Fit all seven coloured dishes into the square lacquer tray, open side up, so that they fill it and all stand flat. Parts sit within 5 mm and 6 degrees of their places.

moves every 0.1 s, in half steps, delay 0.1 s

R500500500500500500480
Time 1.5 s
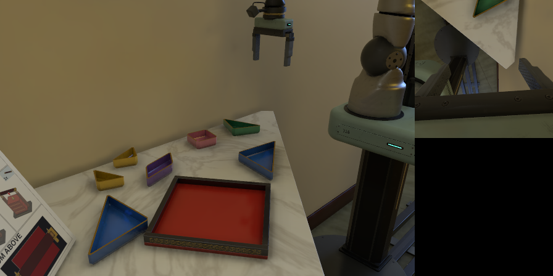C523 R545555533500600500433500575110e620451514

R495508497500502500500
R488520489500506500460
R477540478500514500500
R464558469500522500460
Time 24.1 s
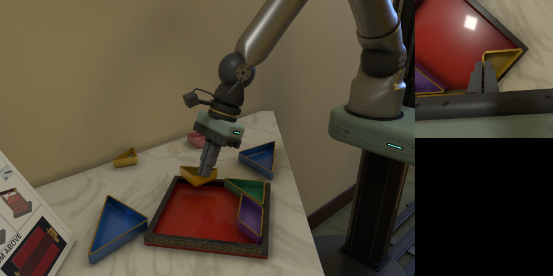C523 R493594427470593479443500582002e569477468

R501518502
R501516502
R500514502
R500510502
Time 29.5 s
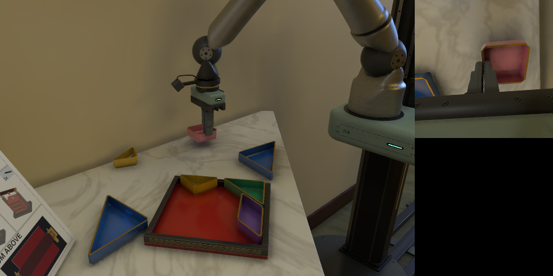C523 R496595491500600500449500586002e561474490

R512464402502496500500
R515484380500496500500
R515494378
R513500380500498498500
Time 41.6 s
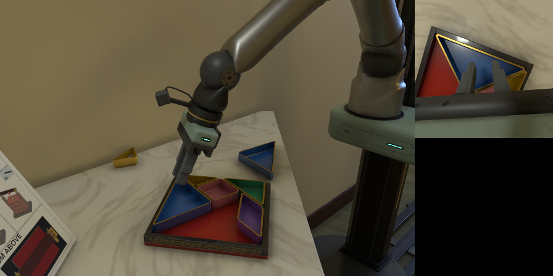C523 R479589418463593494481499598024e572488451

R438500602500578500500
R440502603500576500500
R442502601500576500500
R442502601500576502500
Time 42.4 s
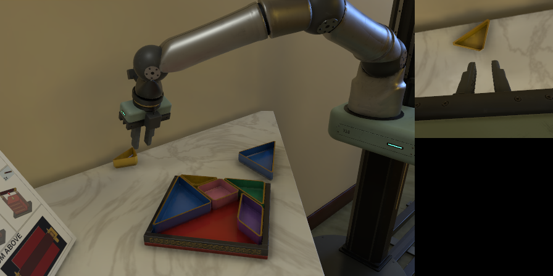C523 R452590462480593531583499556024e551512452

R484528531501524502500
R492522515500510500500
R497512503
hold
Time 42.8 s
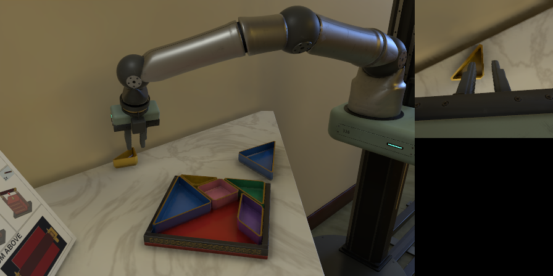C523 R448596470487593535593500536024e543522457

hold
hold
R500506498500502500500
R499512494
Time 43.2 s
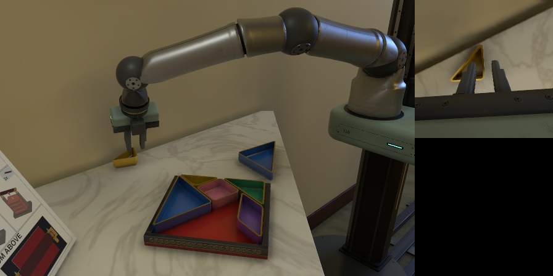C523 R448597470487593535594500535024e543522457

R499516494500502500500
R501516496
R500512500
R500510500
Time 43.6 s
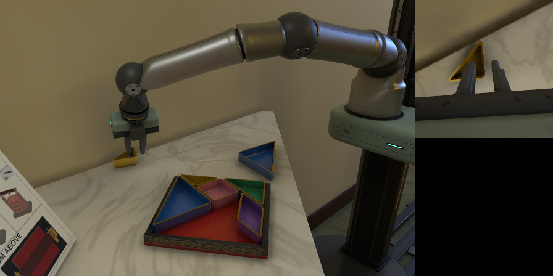C523 R448600469487593535594500534024e543524457

hold
R500504500
R500502500500500500476
hold
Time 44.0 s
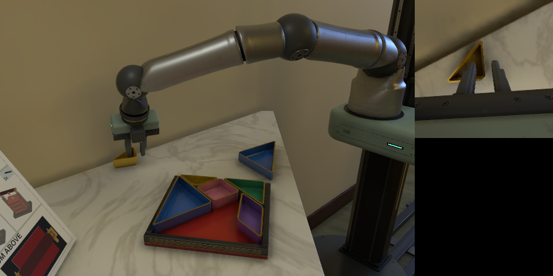C523 R448602469487593535594500534022e542525457

hold
hold
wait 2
R500482500
R500464500
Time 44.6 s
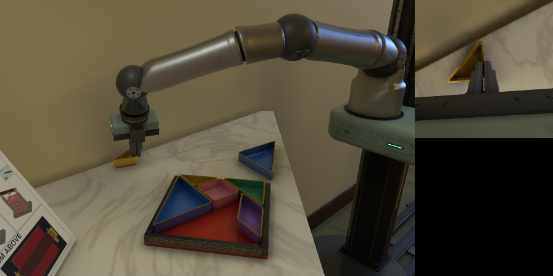C523 R448602469487593535594500534002e542525457

R503440495500494500500
R507428487500482500500
R519438472500456500500e547432474
R530462454500434500500
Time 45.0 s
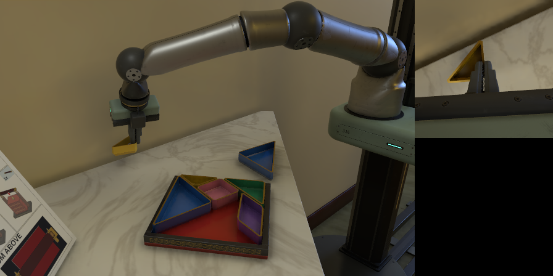C523 R449590468485593534592500540002e545517456

R537482443500422500500
R537494443500418500500
R539498442500418500500
R541498440500418500500
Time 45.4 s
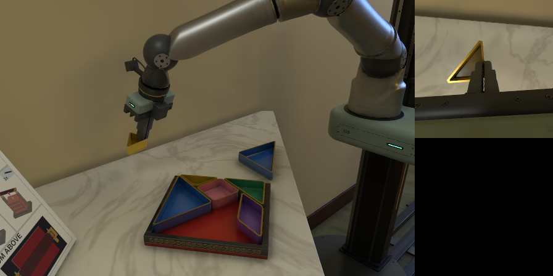C523 R456585457469593521556500583002e559500452

R541500442500418500500
R541500442500418500500
R543498441500418500500
R545498441498418500500
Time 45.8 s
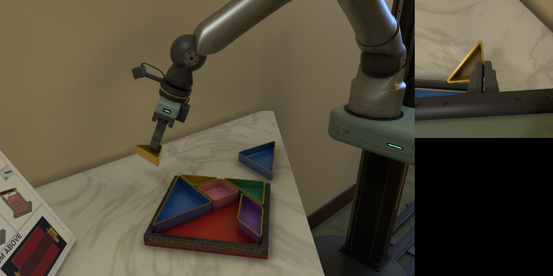C523 R465585444462593499496500600002e564486461

R545500441499418498500
R545498441500418498500
R549500442500418500500
R549500444498418500500
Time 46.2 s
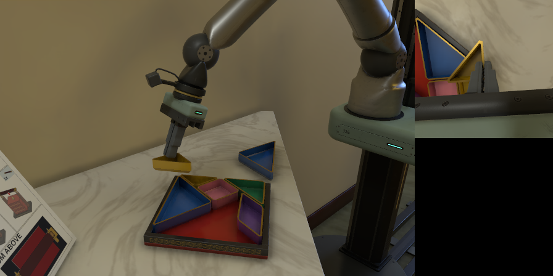C523 R475585431470593478438499579002e561479474

R548498446499418498500
R548500446500418498500
R550502448500418500500e472522512
R550502448498418500500e472526504
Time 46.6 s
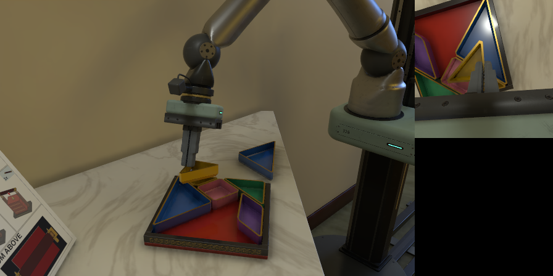C523 R487584419489593465404499527002e555481482

R549504450498418500500
R548510454500422498500
R540516462500434498500
R530520470500450500500
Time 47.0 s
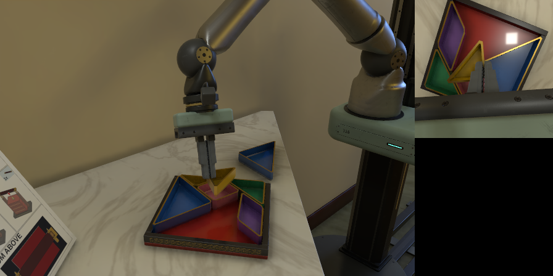C523 R498586408512593465406500466002e549488481

R518522484500470500500
R511520490500486500500
R503512497
hold
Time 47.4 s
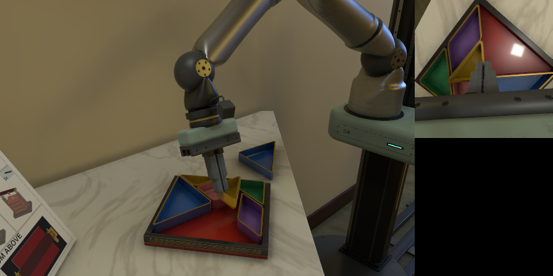C523 R502590404521593470418500443002e546494478

hold
R500508502
R500518502
R500522502
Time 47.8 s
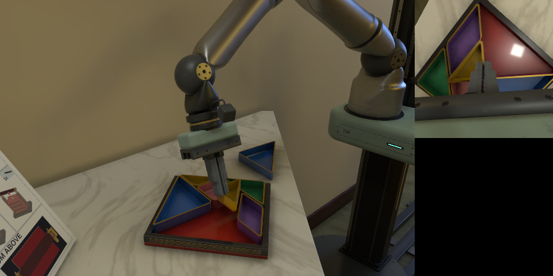C523 R502592403521593470418500443002e546494478

R500520502
R500518502
R500520500
R502520500
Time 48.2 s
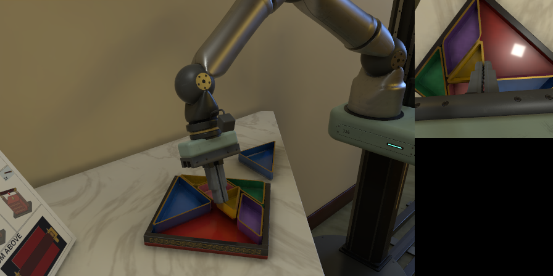C523 R502596404521593469418500443002e544496478

R503518503
R501512502
R500508500
R500504500
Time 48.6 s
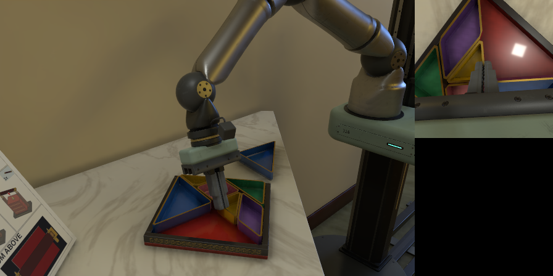C523 R503600404521593470418500443002e543498478

R500502500
hold
hold
R500502500500500500513
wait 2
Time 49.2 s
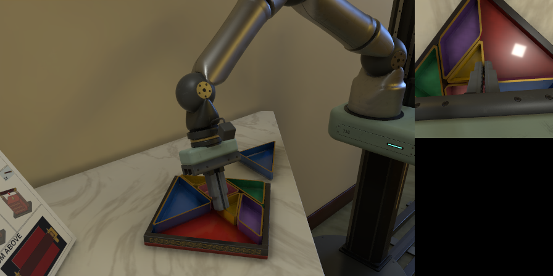C523 R503600404521593469418500443015e543498478

hold
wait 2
R500484500
R503466505500502500500
R516456527503512503500
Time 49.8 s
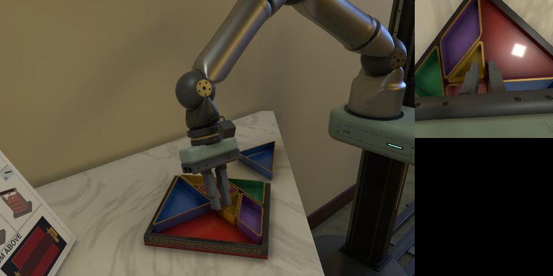C523 R503598404521593469418500443015e544497478

R530456553509522504509
R547468579513530505500
R557484596517536506500
R561494605519540507500
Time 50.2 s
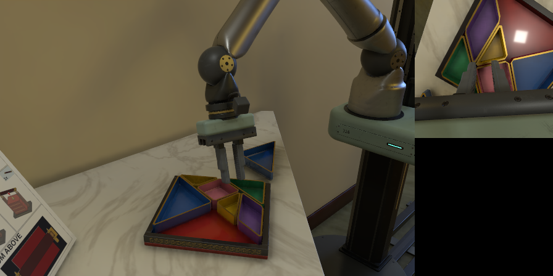C523 R510590418512596473409500459024e553483483

R563498606519540505500
R562502608520540503500
R565504606520540503500
R565508604520540501500
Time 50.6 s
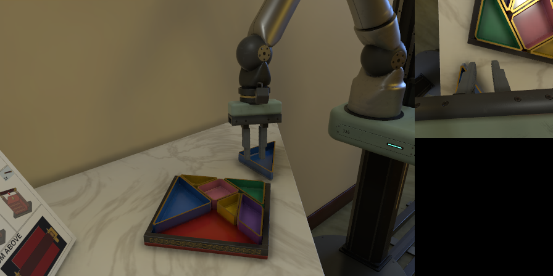C523 R524590441501599485401500489024e570467488

R562512602521538499500
R551520585517530498500
R539528561513522497500
R522528536509514498500
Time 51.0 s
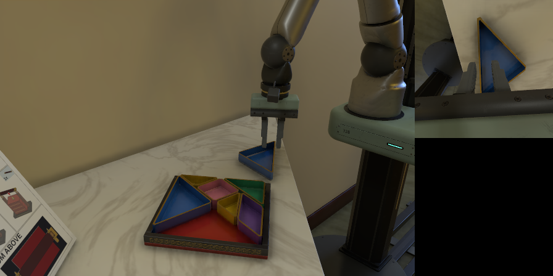C523 R536593462499600497401500515024e582461490

R510524517504506499500
R505514505
R500504500
hold
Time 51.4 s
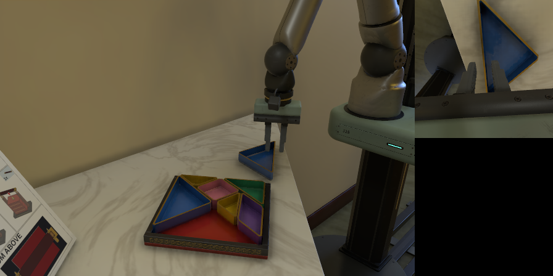C523 R539597465500600500402500520024e580462489

hold
R500508500
R500514500
R500518498
R500516498
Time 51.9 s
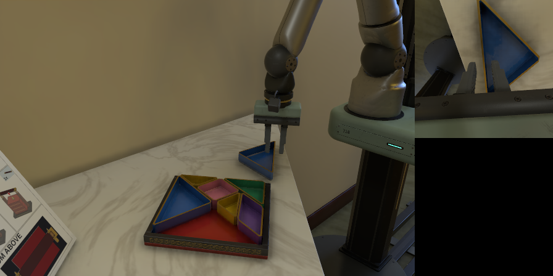C523 R538599465500600500402500520024e579463488

R500514500
R500510500
R500506500
hold
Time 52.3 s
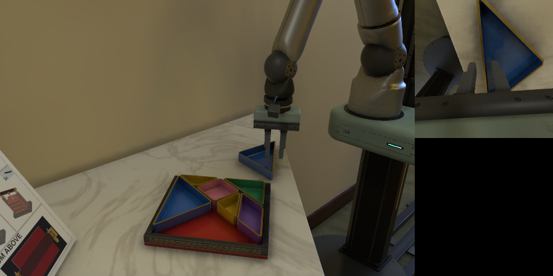C523 R539602465500600500402500520024e577464487

R500502500
R500502500500500500476
R500500500
hold
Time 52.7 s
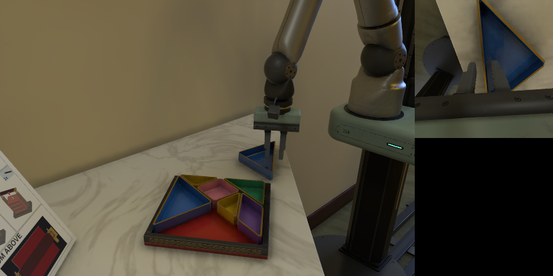C523 R539603465500600500402500520024e576465486

hold
hold
hold
R500484500
R498464500500502500500
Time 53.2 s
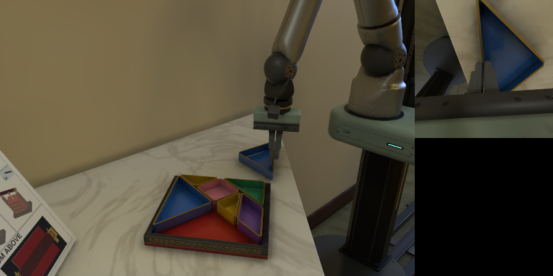C523 R539602465500600500402500520002e576464486

R496440493500506500500
R487426476500512500500
R469440443500530500500
R450464412500548500500
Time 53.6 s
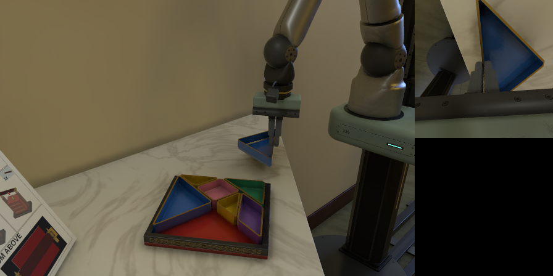C523 R537590463500600500403500525002e585460490

R441484397500556498500
R441494395500558500500
R442500393500560502500
R442502393500558502500
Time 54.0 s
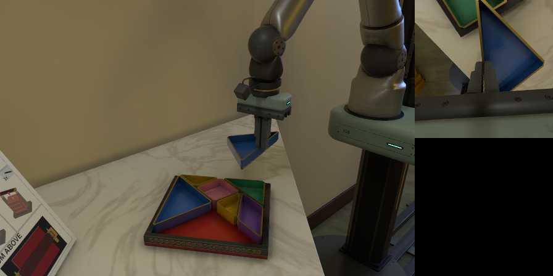C523 R525585441501600500421500561002e580465478

R441500395500558500500e474554422
R439500395500558500500
R440502393500558502500
R439502395500560502500
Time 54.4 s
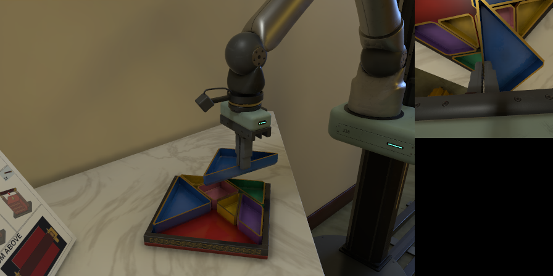C523 R513585418501600501455500590002e574478461

R441504397500558502500
R442510399500556502500
R451516416498548501500
R462520435498536501500
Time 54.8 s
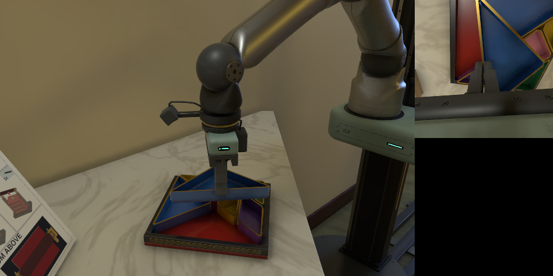C523 R500586395501600501499499600002e567498446

R476520463498522501500
R488520483500510502500
R495512495
R499504498500500500500
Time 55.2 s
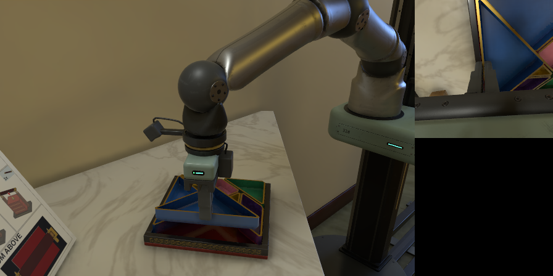C523 R495591385500600500517500599002e562512441

hold
hold
R500504500
R500510498
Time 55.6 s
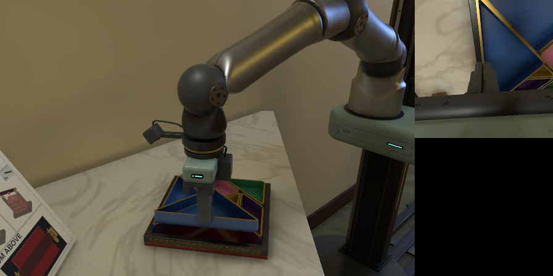C523 R494592384500600500517500599002e562512441

R500516498
R500518500
R500520500
R500520500500502500500
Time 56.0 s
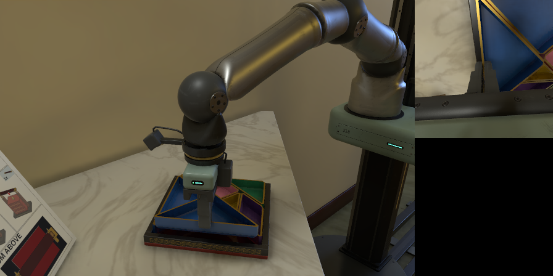C523 R494595384500600500517500599002e561514441

R500518500
R500516500
R500514500
R500510502
